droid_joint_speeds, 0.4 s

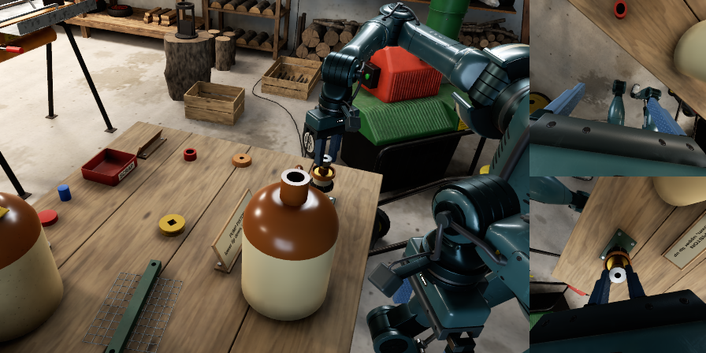R joints 110 68 -110 125 -85 85 120, 367 -278 153, 1 -1 -100, 91 42 1, 27. L joints 95 56 -83 125 99 -98 70, 358 201 200, 0 0 -100, 0 -100 0, 110. Torso joints 329. Base. Camera 607 493 665, -11 -80 -58, -99 10 4

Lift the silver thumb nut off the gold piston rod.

[-0.05, 0.00, 0.06, 0.01, -0.02, 0.02, -1.93, 0.84, 0.00, 0.00, 0.00, 0.00, -0.01, 0.00, 0.00, 0.00, 0.002, 0.000, 0.000, 0.000]
